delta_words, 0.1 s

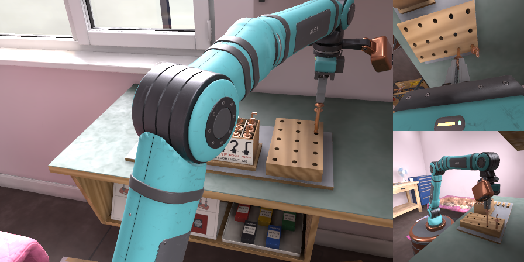R 307 444 858, 0 100 0, 29 0 96, 6. Base. Camera 613, -3 53 85, 100 6 0

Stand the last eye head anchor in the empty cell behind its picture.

R left 21 up 73 tipaway 0 close 5 B500500500
